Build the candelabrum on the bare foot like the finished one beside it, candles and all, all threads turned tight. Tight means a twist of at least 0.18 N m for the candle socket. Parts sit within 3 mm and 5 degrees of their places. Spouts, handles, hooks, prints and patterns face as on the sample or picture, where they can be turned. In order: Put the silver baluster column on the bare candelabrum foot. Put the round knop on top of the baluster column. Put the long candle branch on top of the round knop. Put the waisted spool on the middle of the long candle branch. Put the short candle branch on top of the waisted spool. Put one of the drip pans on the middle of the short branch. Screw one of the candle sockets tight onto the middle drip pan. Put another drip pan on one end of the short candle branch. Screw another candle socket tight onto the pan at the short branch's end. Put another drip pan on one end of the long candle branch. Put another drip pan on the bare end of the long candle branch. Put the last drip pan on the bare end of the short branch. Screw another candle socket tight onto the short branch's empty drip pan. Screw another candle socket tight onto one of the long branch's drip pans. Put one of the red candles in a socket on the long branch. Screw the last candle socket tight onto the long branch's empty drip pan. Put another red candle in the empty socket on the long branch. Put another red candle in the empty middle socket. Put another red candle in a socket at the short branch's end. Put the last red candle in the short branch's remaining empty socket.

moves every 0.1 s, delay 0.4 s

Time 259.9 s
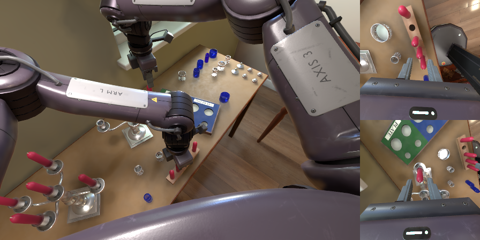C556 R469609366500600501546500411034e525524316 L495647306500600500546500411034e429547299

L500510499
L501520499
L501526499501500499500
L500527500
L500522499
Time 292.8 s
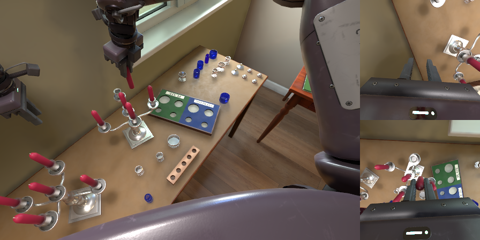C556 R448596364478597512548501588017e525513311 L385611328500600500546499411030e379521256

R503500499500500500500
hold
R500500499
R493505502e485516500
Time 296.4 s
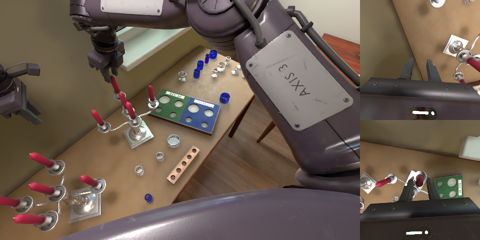C556 R438601368477597511543499591030e517521311 L387609329501600500546500411030e380520257

R562500513 L543464513e530474518
R561501512 L541466512e533474517
R559502512e540503504 L536473511e531480515
R557503512e537508503 L529483509e525489514
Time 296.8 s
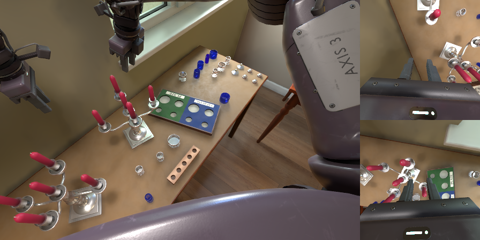C556 R460595373477597511543500590030e538514316 L401597334500600501546501411030e387512262

R549504511e529509502 L519491505
R536505508e520510502 L508496502
R521504503e511509503
R507501500
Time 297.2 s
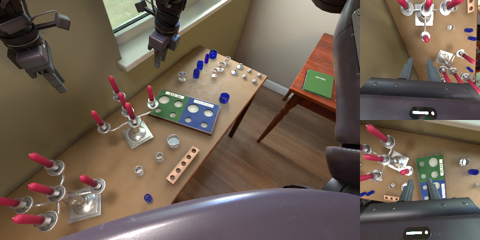C556 R485597379477597511542500591030e557514316 L417584340500600500546501411030e398503267

hold
hold
hold
hold
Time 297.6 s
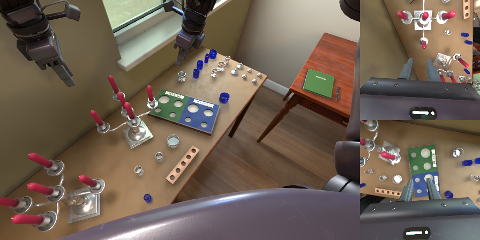C556 R499598382477597511542500591030e564517316 L420582341500600500546500411030e399503267

hold
R501500498
hold
hold
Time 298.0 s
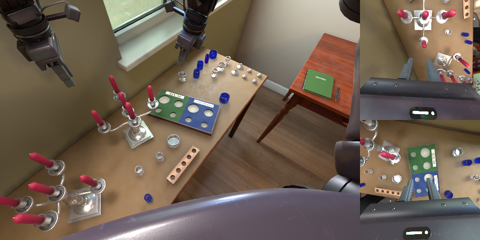C556 R499599382477597511542500591030e564517317 L421582341500600501546500411030e400503268

hold
hold
hold
hold
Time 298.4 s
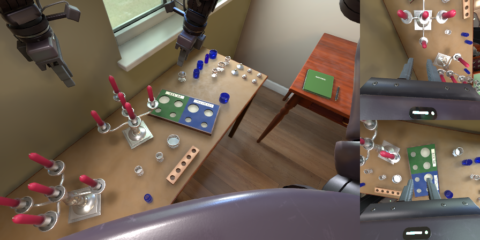C556 R499599382477597511542500591030e564517316 L420582341500600500546500411030e400503268

hold
hold
hold
hold
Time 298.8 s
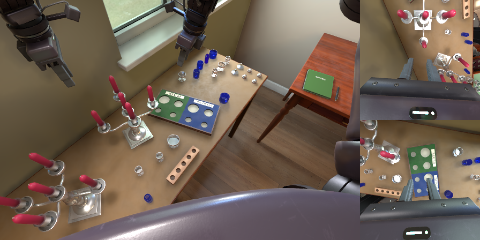C556 R499599382477597511542500591030e564517316 L420582341500600500546500411030e400503268

done
